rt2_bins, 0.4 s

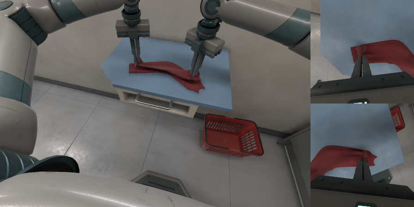R 606 -32 858, 1 1 -100, -58 -82 -1, 2. L 638 243 859, 0 0 -100, 32 -95 0, 4. Base. Camera 127 19 1250, 57 15 -81, 25 -97 0

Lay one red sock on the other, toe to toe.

0 127 128 105 128 128 128 255 127 127 104 128 128 128 255 128 128 128
